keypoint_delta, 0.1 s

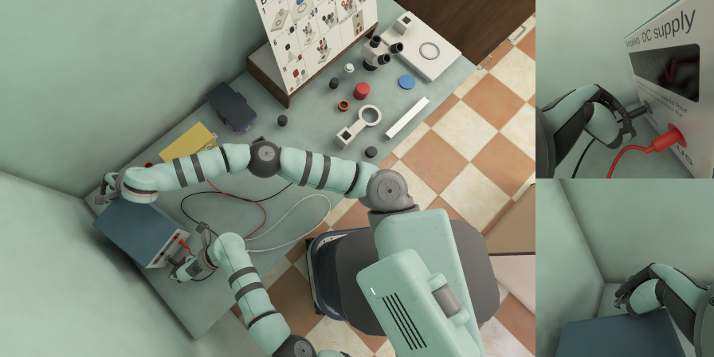R -423 810 166, -54 69 -48, -45 24 86, 0, tips 11 33 104, 18 46 105, 4 46 105. L -244 903 -11, -55 83 12, 57 26 78, 0, tips 15 -31 90, 16 -44 91, 6 -38 52. Base. Camera 940, 1 96 26, 100 -1 0

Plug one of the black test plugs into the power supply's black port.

R502499494506497490494503513t500486504i500499500m500500500 L498500501500500501500500501t501492496i502508495m500500500 B500500500
